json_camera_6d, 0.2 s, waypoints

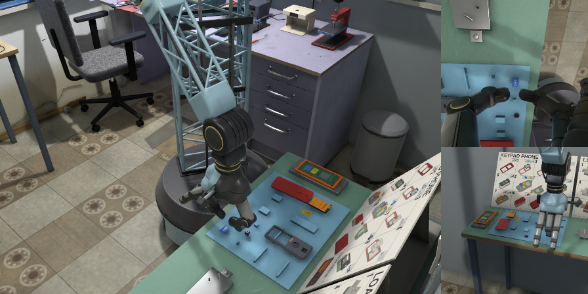R 17 184 996, 0 79 61, -75 -40 52, 15, tips 0 -20 158, 30 124 157, 0 18 160, -30 124 157. Camera 798, 0 -79 -61
{"arm": {"position": [0.017, 0.184, 0.996], "rotation": [-0.659, 0.462, -0.594, -0.752, -0.404, 0.520], "gripper": 0.015, "thumb": [0.000, -0.020, 0.158], "index": [0.030, 0.124, 0.157], "middle": [0.000, 0.018, 0.160], "ring": [-0.030, 0.124, 0.157]}}

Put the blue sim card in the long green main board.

{"arm": {"position": [0.015, 0.189, 0.998], "rotation": [-0.645, 0.466, -0.606, -0.764, -0.395, 0.510], "gripper": 0.015, "thumb": [0.000, -0.020, 0.158], "index": [0.030, 0.125, 0.157], "middle": [0.000, 0.018, 0.160], "ring": [-0.030, 0.125, 0.157]}}
